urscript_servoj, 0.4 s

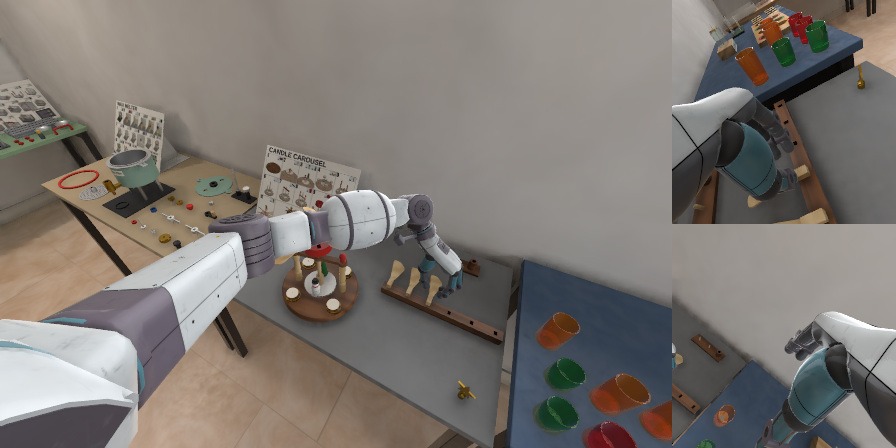R joints 1 114 15 120 91 -56 42, 561 -411 1332, 0 0 -100, 100 0 0, 119, tips 21 -14 152, 30 130 154, 6 130 155. L joints 67 17 -76 69 98 -66 -59, 649 -103 875, -12 0 -99, 19 98 -2, 22, tips 21 -37 153, 34 -79 154, 9 -80 154. Torso joints 568. Base. Head 18 42. Camera 107 24 1555, 71 23 -67, 31 -95 0
servoj([0.0172, 1.9810, 0.2615, 2.0965, 1.5833, -0.9708, 0.7273]) # right
rq_move(0) # right
set_thumb([0.021, -0.014, 0.152]) # right
set_index([0.030, 0.130, 0.154]) # right
set_middle([0.006, 0.130, 0.155]) # right
servoj([1.1663, 0.3050, -1.3258, 1.2112, 1.7130, -1.1596, -1.0266]) # left
rq_move(207) # left
set_thumb([0.021, -0.037, 0.153]) # left
set_index([0.034, -0.079, 0.154]) # left
set_middle([0.009, -0.080, 0.154]) # left
set_torso([0.568])
set_base([0.000, 0.000, 0.0000])
set_head([0.3147, 0.7328])

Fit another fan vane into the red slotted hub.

servoj([0.0163, 1.9791, 0.2607, 2.0955, 1.5836, -0.9699, 0.7258]) # right
set_thumb([0.021, -0.013, 0.152]) # right
servoj([1.1619, 0.2976, -1.3283, 1.2012, 1.7085, -1.1577, -1.0363]) # left
set_thumb([0.022, -0.037, 0.153]) # left
set_base([0.000, 0.000, -0.0001])
